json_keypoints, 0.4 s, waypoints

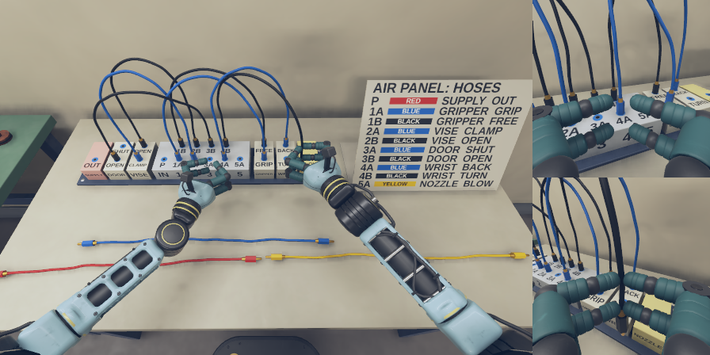R 558 -79 156, 88 45 -14, 46 -89 2, 2, tips 19 -8 109, 19 10 109, -19 9 109, -19 -9 109. L 553 136 110, 96 -29 -4, -29 -96 -1, 15, tips 19 16 109, 19 -16 109, -19 -16 109, -19 16 109. Base. Head 0 54. Camera 125 0 643, 58 0 -81, 0 -100 0
{"right": {"points": [452.6, -133.3, 172.7, 553.2, -69.3, 155.4, 563.2, -88.8, 155.8], "thumb": [18.6, -8.3, 108.9], "index": [18.6, 9.8, 109.0], "middle": [-18.6, 9.3, 109.2], "ring": [-18.6, -8.7, 108.5]}, "left": {"points": [438.4, 171.3, 114.3, 548.0, 119.6, 109.6, 558.2, 153.2, 109.9], "thumb": [18.6, 15.8, 109.1], "index": [18.6, -15.5, 109.1], "middle": [-18.6, -15.7, 108.9], "ring": [-18.6, 16.1, 109.0]}, "base": [0.0, 0.0, 0.000], "head": [0.001, 0.949]}

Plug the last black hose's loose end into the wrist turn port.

{"right": {"points": [503.1, -102.6, 146.5, 609.8, -47.0, 141.2, 617.5, -65.4, 142.0], "thumb": [18.6, -1.1, 103.8], "index": [18.6, -1.4, 100.7], "middle": [-18.6, -1.1, 100.9], "ring": [-18.6, 1.0, 100.7]}, "left": {"points": [438.4, 171.6, 114.3, 548.1, 120.0, 109.6, 558.2, 153.5, 110.0], "thumb": [18.6, 16.1, 109.7], "index": [18.6, -15.4, 109.2], "middle": [-18.6, -16.0, 109.1], "ring": [-18.6, 16.2, 108.9]}, "base": [-0.1, -0.1, 0.000]}
